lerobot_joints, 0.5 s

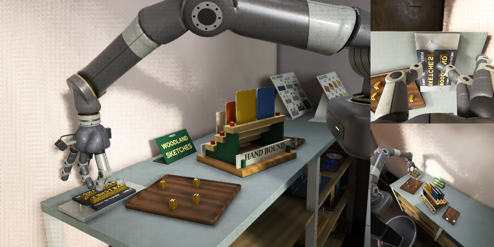R joints -20 69 -37 62 21 68 -10, 783 22 955, 5 -2 -100, 90 -42 5, 20, tips 0 -22 175, 30 108 170, 0 21 178, -30 107 171. Torso joints 899. Base. Camera 293 763 1297, 27 -94 -21, -96 -26 -5
{"j1.pos": -20.0, "j2.pos": 68.8, "j3.pos": -36.5, "j4.pos": 61.5, "j5.pos": 20.9, "j6.pos": 67.9, "j7.pos": -10.3, "grip.pos": 13, "thumb_x.pos": 0.0, "thumb_y.pos": -22.4, "thumb_z.pos": 175.2, "index_x.pos": 30.3, "index_y.pos": 108.5, "index_z.pos": 169.8, "middle_x.pos": 0.0, "middle_y.pos": 21.0, "middle_z.pos": 177.7, "ring_x.pos": -30.3, "ring_y.pos": 106.7, "ring_z.pos": 170.5, "t1.pos": 899.4, "forward.pos": 0.0, "left.pos": 0.0, "turn_left.pos": 0.0}

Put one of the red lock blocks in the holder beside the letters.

{"j1.pos": -15.2, "j2.pos": 64.9, "j3.pos": -42.9, "j4.pos": 67.6, "j5.pos": 23.4, "j6.pos": 71.4, "j7.pos": -2.6, "grip.pos": 4, "thumb_x.pos": 0.0, "thumb_y.pos": -16.1, "thumb_z.pos": 175.3, "index_x.pos": 30.3, "index_y.pos": 123.5, "index_z.pos": 158.0, "middle_x.pos": 0.0, "middle_y.pos": 12.9, "middle_z.pos": 177.3, "ring_x.pos": -30.3, "ring_y.pos": 123.6, "ring_z.pos": 158.0, "t1.pos": 900.4, "forward.pos": 0.0, "left.pos": 0.0, "turn_left.pos": 0.0}
